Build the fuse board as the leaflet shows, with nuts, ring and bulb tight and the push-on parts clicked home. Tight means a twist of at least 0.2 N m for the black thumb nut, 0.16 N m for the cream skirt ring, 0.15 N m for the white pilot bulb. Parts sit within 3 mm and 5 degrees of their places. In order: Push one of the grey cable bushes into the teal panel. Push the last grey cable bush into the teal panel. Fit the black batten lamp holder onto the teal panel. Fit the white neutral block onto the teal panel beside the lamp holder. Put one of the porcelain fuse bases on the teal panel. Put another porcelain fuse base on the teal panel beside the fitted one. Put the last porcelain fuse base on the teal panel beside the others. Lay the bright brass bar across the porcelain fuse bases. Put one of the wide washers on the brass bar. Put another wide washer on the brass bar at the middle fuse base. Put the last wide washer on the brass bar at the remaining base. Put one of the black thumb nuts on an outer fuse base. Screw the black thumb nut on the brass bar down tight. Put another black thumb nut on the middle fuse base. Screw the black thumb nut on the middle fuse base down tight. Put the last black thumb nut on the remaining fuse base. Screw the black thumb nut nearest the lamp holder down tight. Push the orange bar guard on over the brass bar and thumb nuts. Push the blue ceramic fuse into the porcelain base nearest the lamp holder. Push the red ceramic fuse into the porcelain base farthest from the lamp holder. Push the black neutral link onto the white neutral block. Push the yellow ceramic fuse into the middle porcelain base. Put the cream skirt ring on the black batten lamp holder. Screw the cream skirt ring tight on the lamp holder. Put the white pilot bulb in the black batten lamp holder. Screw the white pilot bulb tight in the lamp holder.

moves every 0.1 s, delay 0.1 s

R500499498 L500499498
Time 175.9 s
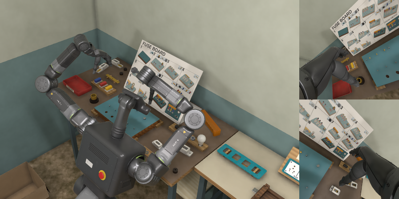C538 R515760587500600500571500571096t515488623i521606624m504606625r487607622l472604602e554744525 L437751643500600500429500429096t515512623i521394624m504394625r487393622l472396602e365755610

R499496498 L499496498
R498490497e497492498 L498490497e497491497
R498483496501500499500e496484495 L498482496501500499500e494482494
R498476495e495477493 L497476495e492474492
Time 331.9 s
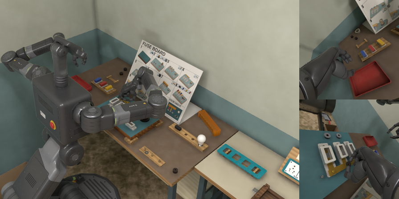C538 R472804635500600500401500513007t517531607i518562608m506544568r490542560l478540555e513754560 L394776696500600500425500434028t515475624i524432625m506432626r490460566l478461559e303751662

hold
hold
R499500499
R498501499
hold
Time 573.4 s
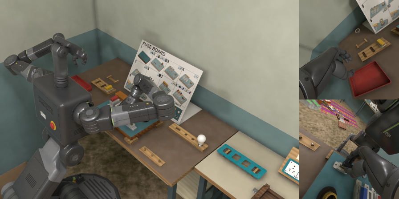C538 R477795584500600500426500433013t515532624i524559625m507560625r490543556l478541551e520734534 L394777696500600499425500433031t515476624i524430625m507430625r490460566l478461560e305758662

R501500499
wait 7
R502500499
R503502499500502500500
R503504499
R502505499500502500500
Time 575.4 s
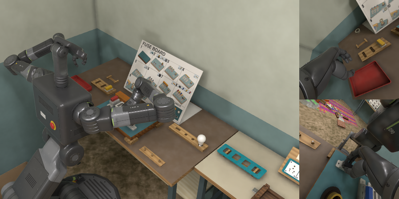C538 R478800584500600500424500435013t516532624i524559625m507560625r490543556l478541551e520737534 L394777696500600499425500433031t515476624i524430625m507430625r490460566l478461560e305758662

hold
R501500499
R501498499
hold
R501498499
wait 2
R501498499500501500500t502510497i499495498m499496498
Rt500499500i500499500m500499500
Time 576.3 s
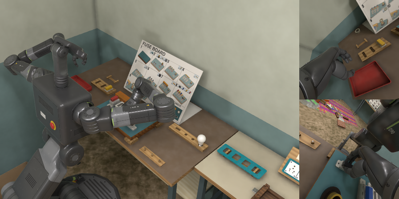C538 R478800584500600500424500435013t516532624i524559625m507560625r490543556l478541551e520737534 L394777696500600499425500433031t515476624i524430625m507430625r490460566l478461560e305758663

Ri500501500m500501500
Rt500499500i500501500m500501500
R501499499501499500500t500498500i500502500m500502500
Rt500497500i500502500m500502500
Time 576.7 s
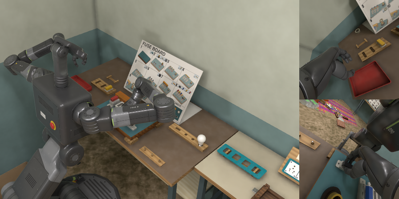C538 R478800584500600500424500435017t515530624i525561626m507562625r490543556l478541551e520737533 L394777696500600499425500433031t515476624i524430625m507430625r490460566l478461560e305758663

R500500499t500495500i499507499m500506499r500498504l500500502
Rt500497501i499506500m500505500l500499503
Rr500498507l501498506
R500494499i500501500l500499504 L504500498501504500500t500503500i500498500m500498500
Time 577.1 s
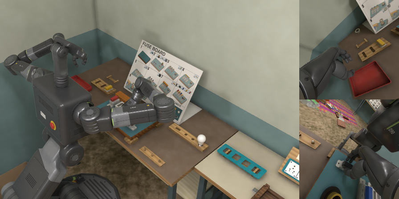C538 R478800584500600500424500435028t515525624i524568625m507568625r490541559l478541553e520737533 L394777696500600499425500433031t515476624i524430625m507430625r490460566l478461560e305758662

R500484499r500500504l500500503e499490499 L510502496501510500500
R502476497500503500500r500500502l500500502e499486493 L518504492500518500500
R505474495500508500500r500500502e499487487 L526507489500526500500
R511477492500516500500r500500502l501500501e500490475 L534509487500533500500
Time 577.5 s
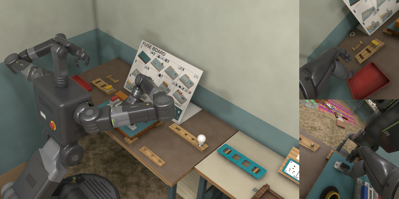C538 R479793583500600500422500437028t515525625i524568625m507568625r490541564l478540558e520734532 L399779694500600500415500448035t515478624i524428625m507429625r490460566l478461560e306757664

R517482487500526500500l501500501 L538511486500537500500
R521487484500534501500 L541512485500540499500
R522491482500537501500l500499501 L541511484500541499500
R523494482500538500500e491503445 L541512484500540499500
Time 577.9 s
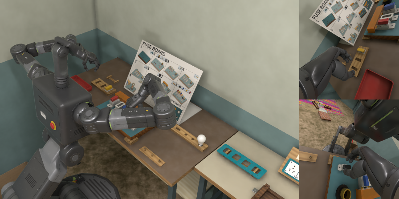C538 R485786578500600500404500471028t515525625i524568625m507568625r490541566l479540559e520732517 L414784689499600500400499499035t515479624i524428625m507428625r490460566l478461560e313745672

R523495482500539500500 L541512485500540499500e549470527
R522495482500539500500 L540513485500539499500
R522495481500538500500 L538516485500538499500
R523493482500538499500 L532518488500532498500
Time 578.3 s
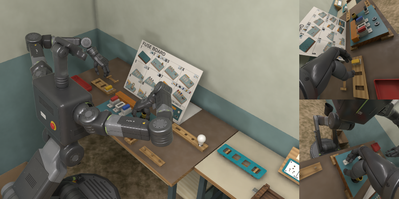C538 R495785571500600500403500526028t515525625i524568625m507568625r490541566l479539559e515734495 L430790682499600500415499553035t515479624i524428625m507428625r490460566l478461560e334732683

R523494482500538500500 L522522491500523499500
R522494482501539500500 L512522495500513499500
R521494482500538499500 L504520498
R521494482500539499500 L500514499e503502501
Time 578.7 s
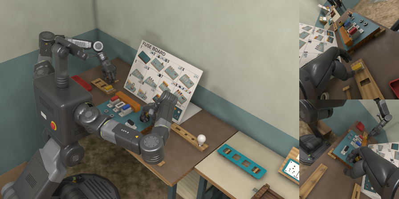C538 R504783564500600500431499573028t515525625i524568625m507568625r490541566l479539559e505740477 L439798679500600500433500575035t515479624i524428625m507428625r490460566l478461560e351733688

R521494482500538500500 L499506500500500500500
R522494482500538500500 L499501500
R522495482500538500500
R522494483500539500500e478516484
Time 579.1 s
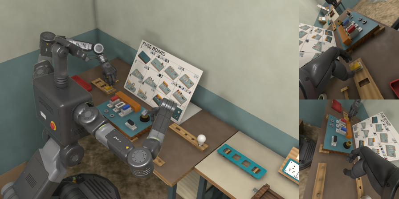C538 R514780556500600500479500598028t515525625i524568625m507568625r490541566l479539559e494746464 L439801679500600500434500575035t515479624i524428625m507428625r490460566l478461560e352733688

R522494483500539500500
R522494483500539500500
R522494483500538500500
R521494484499536500500
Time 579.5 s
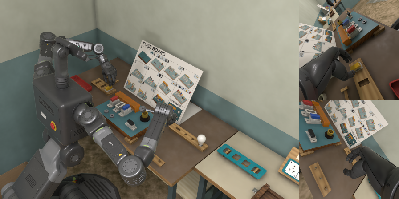C538 R523779549499600501534500594028t515525625i524568625m507568625r490541566l479539559e486751458 L439801679500600500434500575035t515479624i524428625m507428625r490460566l478461560e352734688

R519495485499533500500e496503498
R515496488500527500500e498503499
R510497492500519500500e500501500
R505498496499511500500
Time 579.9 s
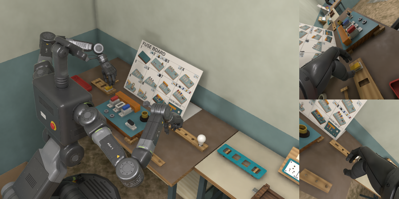C538 R530777543499600501570500571028t515525625i524568625m507568625r490541566l479539559e484752457 L439801679500600500434500575035t515479624i524428625m507428625r490460566l478461560e352734688

R502499499
hold
hold
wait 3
R499499501 L499499501
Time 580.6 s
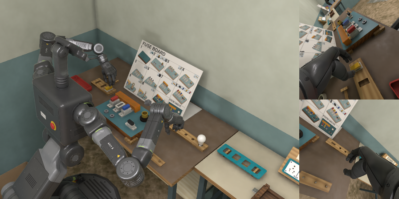C538 R531777542499600500575500567028t515525625i524568625m507568625r490541566l479539559e484752457 L439801679500600500434500575035t515479624i524428625m507428625r490460566l478461560e352734688

R498499501
hold
hold
hold
L498509499
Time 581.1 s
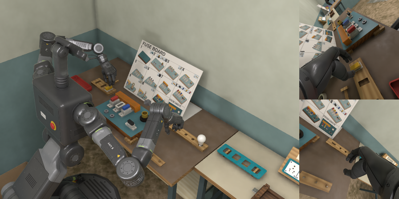C538 R531777542499600500575500567028t515525625i524568625m507568625r490541566l479539559e484752457 L439801679500600500434500575035t515479624i524428625m507428625r490460566l478461560e352734688

R500499501 L497518498500499500500
L497521498
L499517500t500497500i500502500m500502500
L500510500t500495500i500504500m500505500
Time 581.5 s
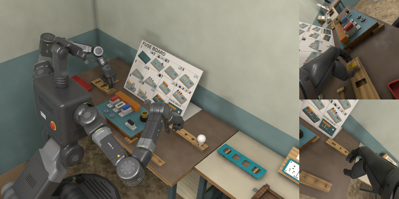C538 R531777542499600500575500567028t515525625i524568625m507568625r490541566l479539559e485752457 L438807679500600500433500574035t515479624i524428625m507428625r490460566l478461560e352736689

L500503500501501500500i500504500
Lt500496500i500504500m500505500
L500499500500499500500t500497500i500504500m500505500
Lt500497500i500504500m500505500
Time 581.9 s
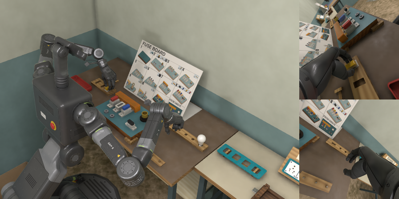C538 R531777542499600500575500567028t515525625i524568625m507568625r490541566l479539559e485752457 L438810679500600500434500575025t515474624i524433625m507434625r490460566l478461560e352737689

Lt500497500i500504500m500505500
Lt500497500i500504500m500505500
Lt500501500i500504500m499500500
Li500505500
